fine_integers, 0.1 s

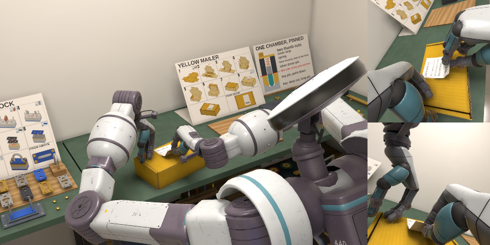R 784 50 992, 66 13 -74, 75 -18 64, 0, tips 22 49 153, 25 64 155, 9 56 79. L 813 165 981, -19 19 -96, -69 67 27, 30, tips 21 -33 153, 30 -83 155, 6 -83 155. Base. Camera -561 690 1849, 80 -40 -45, -47 -88 -5
78374,5014,99208,19847,17361,8821,0,2216,4924,15259,2546,6396,15476,851,5629,7867,81345,16479,98052,11724,-27769,-3782,2990,2147,-3287,15329,2976,-8297,15464,580,-8337,15463,0,0,0

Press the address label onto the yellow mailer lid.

78471,5017,99100,19857,17373,8806,23,2906,6311,14776,2744,5146,14987,853,5627,7877,81441,16347,98406,11694,-27739,-3935,3498,2143,-3278,15330,2987,-9378,15656,581,-8328,15476,11,-2,-2
